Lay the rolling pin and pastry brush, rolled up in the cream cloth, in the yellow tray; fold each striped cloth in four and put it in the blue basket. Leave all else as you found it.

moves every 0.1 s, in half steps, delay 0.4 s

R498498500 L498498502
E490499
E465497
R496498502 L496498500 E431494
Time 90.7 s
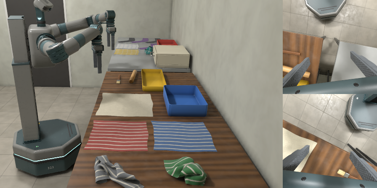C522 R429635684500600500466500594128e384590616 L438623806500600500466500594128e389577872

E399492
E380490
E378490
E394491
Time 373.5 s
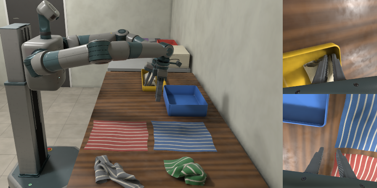C522 R525642578491600500500500400040e455569539 L512667692466594510406466497014e466587734

L509448497500500498500
L509446506499500494500
L508448515498500489500
L506452523496500485500
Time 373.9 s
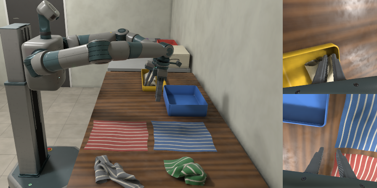C522 R525642578491600500500500400040e455569539 L513662690466594509406466496014e466584731

L508454528495502483500
L507456532495502483500e479466543
L507454532495502483500e477464543
L505456531495500481500
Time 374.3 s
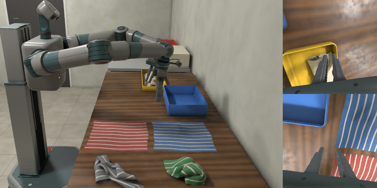C522 R525642578491600500500500400040e455569539 L515654691469595509405470496014e465579734

L505456531495500481500
L505456531495500481500
L507454532493502481500
L507456532493502481500
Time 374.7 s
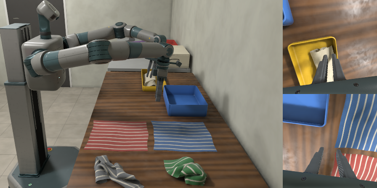C522 R525642578491600500500500400040e455569539 L517647696479598506402479498014e460573742

L507456532495502481500
L504462527494500485500
L503468521496500487500
L502480512
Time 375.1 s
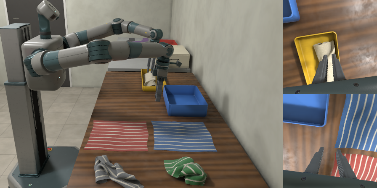C522 R525642578491600500500500400040e455569539 L518640701490599503400490499014e455568751

hold
hold
hold
hold
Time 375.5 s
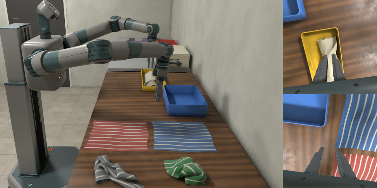C522 R525642578491600500500500400040e455569539 L519634705499600500400499499014e451566757

hold
B499494500
B497485500
B495473500
B494462500
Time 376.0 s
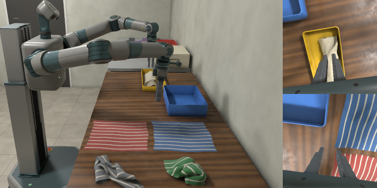C522 R525642578491600500500500400040e455569539 L519633705500600500400500499014e451565758

B492452499
B491444499
B490438499
B489433500
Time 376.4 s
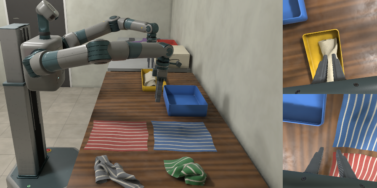C522 R523642572491600499500499400040e453569529 L518634699500600499400500499014e450565748

B488431500
B488430500
B489432499
B490436499
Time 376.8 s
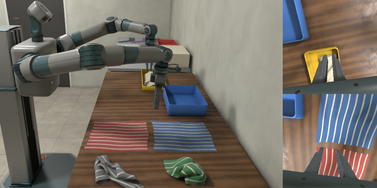C522 R520642547491600499500499400040e449569504 L515633674500600500400500500014e446565723

B490441499
B491448500
B493457500
B495468500
